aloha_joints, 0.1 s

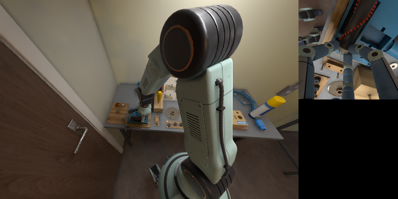R joints -6 18 128 6 24 32, 368 54 68, 4 6 -100, 85 -53 0, 15, tips 0 -27 147, 8 5 147, -9 4 147. Torso joints 285. Base. Camera 40 176 690, 56 -28 -78, -45 -89 0
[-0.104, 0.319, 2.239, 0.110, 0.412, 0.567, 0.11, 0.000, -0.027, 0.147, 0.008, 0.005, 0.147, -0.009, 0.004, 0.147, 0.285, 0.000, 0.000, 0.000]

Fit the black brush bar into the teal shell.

[-0.102, 0.337, 2.240, 0.117, 0.392, 0.561, 0.00, 0.000, -0.015, 0.142, 0.001, -0.004, 0.142, -0.003, -0.004, 0.142, 0.285, 0.000, 0.000, 0.000]
